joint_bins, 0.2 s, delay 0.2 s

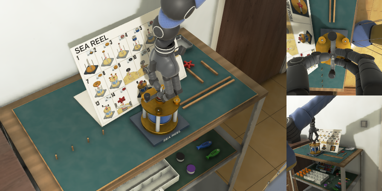R joints 127 23 -122 123 -59 20 15, 617 -47 172, 0 0 -100, -99 16 0, 11, tips 0 -23 160, 15 10 161, -15 11 161. Torso joints 674. Base. Camera 54 594 1039, 49 -49 -72, -70 -72 1

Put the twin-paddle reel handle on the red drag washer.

127 128 128 128 128 127 128 0 128 128 128 128 129 128 128 129 128 128 128 128 128
